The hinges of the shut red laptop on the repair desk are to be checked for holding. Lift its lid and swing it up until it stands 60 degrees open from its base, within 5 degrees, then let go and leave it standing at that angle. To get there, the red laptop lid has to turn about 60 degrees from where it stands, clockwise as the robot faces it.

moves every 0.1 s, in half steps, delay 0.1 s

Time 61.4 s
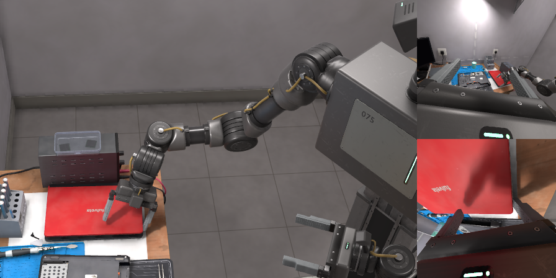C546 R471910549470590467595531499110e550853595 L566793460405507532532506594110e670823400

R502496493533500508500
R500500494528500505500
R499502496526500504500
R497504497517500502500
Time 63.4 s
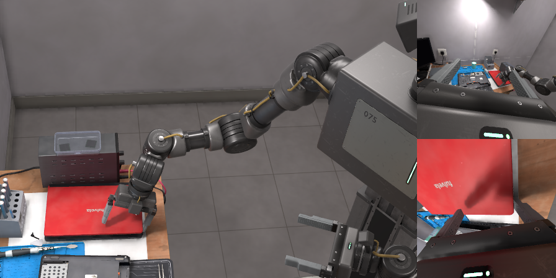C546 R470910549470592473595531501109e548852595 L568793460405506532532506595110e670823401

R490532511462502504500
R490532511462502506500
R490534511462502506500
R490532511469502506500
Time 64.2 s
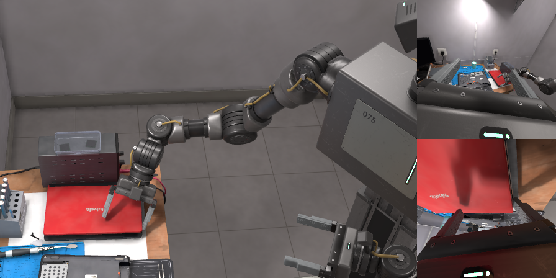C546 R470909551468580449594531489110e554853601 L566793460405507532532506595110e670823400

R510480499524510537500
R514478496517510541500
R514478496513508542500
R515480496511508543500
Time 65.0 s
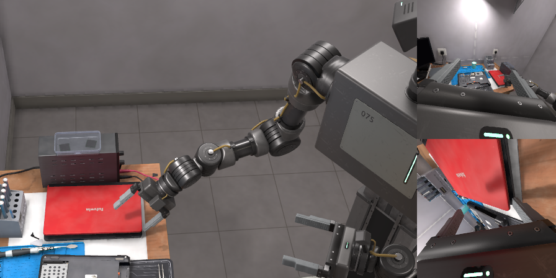C546 R475902550428563471568573491110e584860600 L566793461405507532532506595110e670822400

R517488495513510540500
R518492497513510540500e554508453
R519492495513508542500e548508452
R521492493513508542500
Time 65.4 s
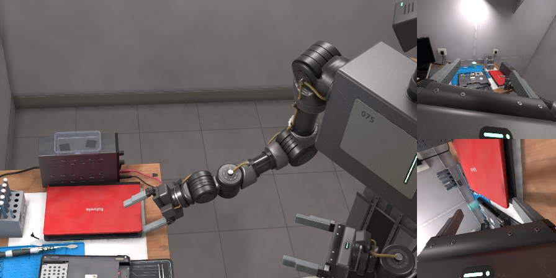C546 R478900549412543481545589495110e595862592 L566793460405507532532506595110e670822401

R521494493511508541500
R518496491510508537500
R511498495507506525500
hold
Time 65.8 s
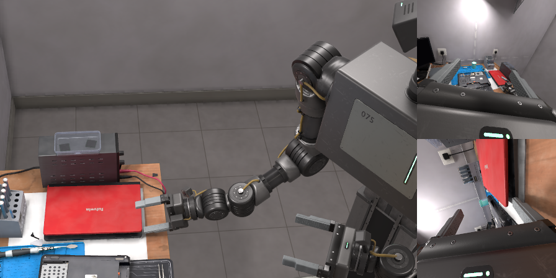C546 R483898547402516489516599501110e602863583 L566793460405507532532506594110e670822400

R500500500
hold
hold
hold
R492500502
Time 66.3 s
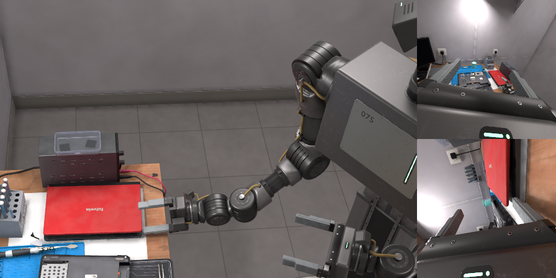C546 R483898547401514490514599502110e602863583 L566793460405507532532506594110e670822400

R483502505
R466502503
R458502498
R467502498
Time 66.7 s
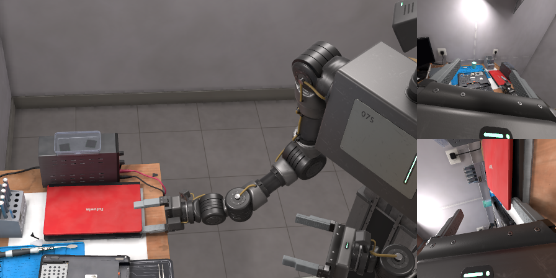C546 R477898547401514490514599502110e597864582 L566793461405507532532506594110e670822400

R487508499499500498500
R497514503495500489500
R496520507491502480500
R495522512486504471500
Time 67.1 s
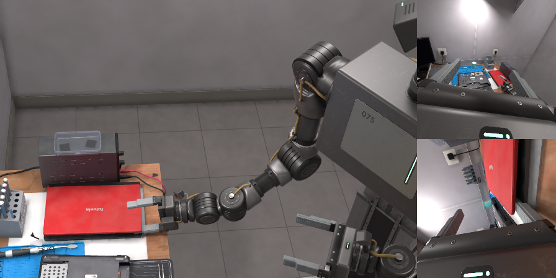C546 R475899548402518490519598498108e595864582 L567793460405507532532506594110e670822400

R497526513482506463500
R494528516481508459500
R492530517481510458500
R490532517482512455500
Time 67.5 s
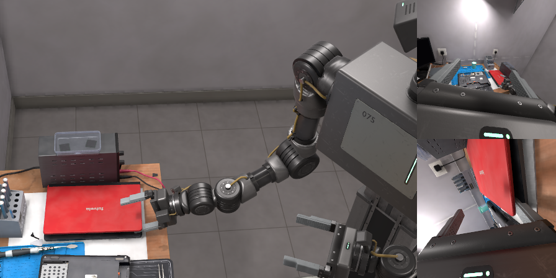C546 R472900550408537490538591485107e593864583 L567793460405507532532506595110e670823400

R488534516482514455500
R488536516483514457500
R486538516483514459500
R487540514487514460500
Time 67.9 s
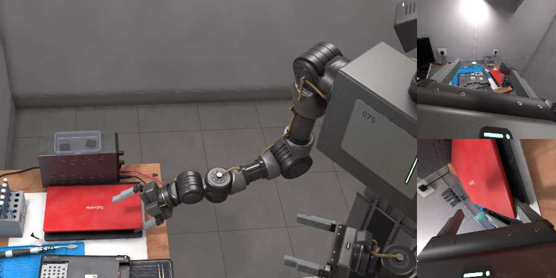C546 R470902552419557490557576470108e587864583 L567793460405507532532506594110e670823401

R487540512494514460500
R486542510498512461500
R484544510498512461500
R482546511498512461500
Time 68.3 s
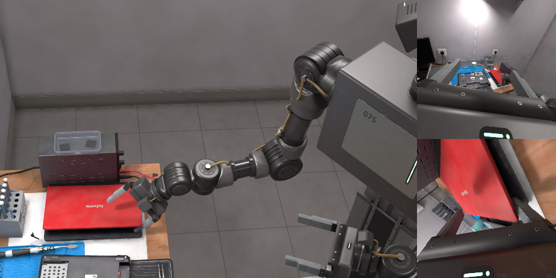C546 R468904553433573491571560463108e579864579 L567793460405506532532506594110e670823401

R482544511499512465500
R498524507503504487500e488498493
R511504501507496511500e525502518
R513500501508496514500
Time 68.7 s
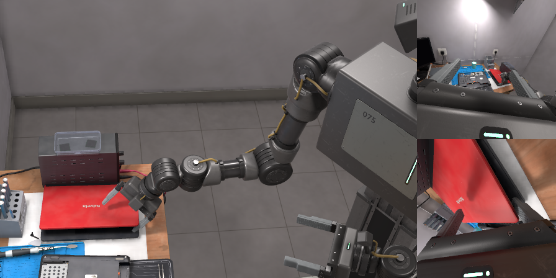C546 R467905553439579492575554461109e576863576 L566793460405507532532506595110e670823401

R511502503
R507506502504498501500
hold
hold
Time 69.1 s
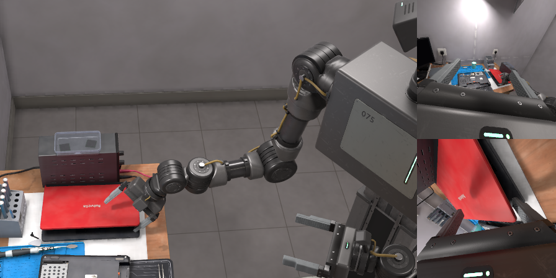C546 R468905553436576493573558464109e578864578 L566793460405507532532506594110e670822400

R503506503502500499500
hold
hold
R503494497509490512500
R504484491514482523500
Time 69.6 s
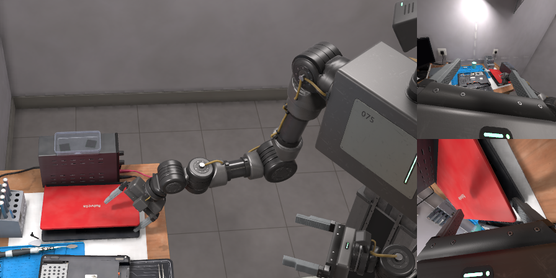C546 R468904553434575493572560466110e579864579 L566793460405507532532506595110e670822401

R503480489518480530500
R501482487518484530500
R500486485518484530500
R500490485518484528500
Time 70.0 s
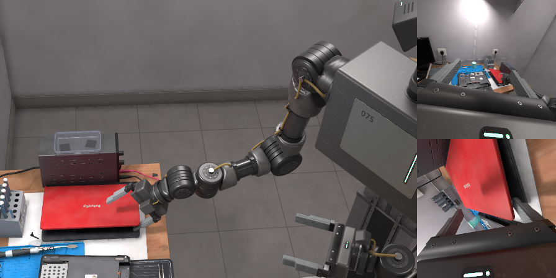C546 R468901551421561492561577482110e582863585 L566793461405507532532506594110e670822401

R503492487518484528500
R501494487518486528500
R486494487518486530500
R474498486519488526500
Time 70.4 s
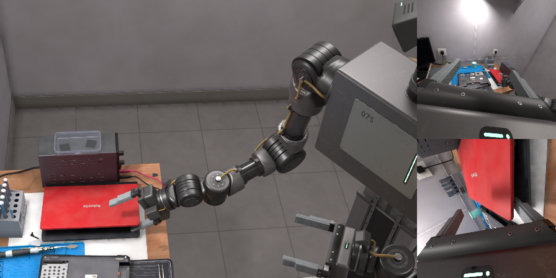C546 R468899548411545490546589499110e584863588 L566793461405507532532506594110e670822401

R475504490
R486512493504498501500
R491520498502500483500
R494528500504500468500
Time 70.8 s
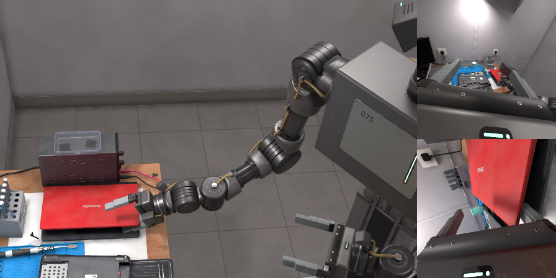C546 R464900547410543490543590505109e580863587 L566793460405507532532506594110e670822401

R498534501504500460500
R506536500505500457500
R512536499505500455500e474498486
R515538500506500453500e472498480
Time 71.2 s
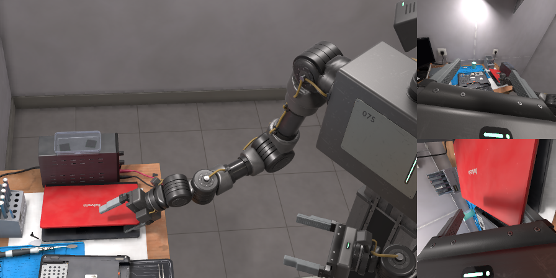C546 R463902547420560491559580507107e575862586 L567793460405507532532506594110e670823401

R518540499506500453500
R519540501506500453500
R521542501506500451500
R519540503507502455500
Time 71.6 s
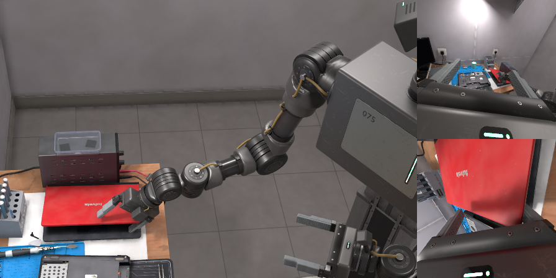C546 R464905546439579492578562509107e569862582 L567793460405507532532506595110e670823401

R521518503503502481500
R525494502501502510500
R536480503497502530500
R540476504496500534500e561504552
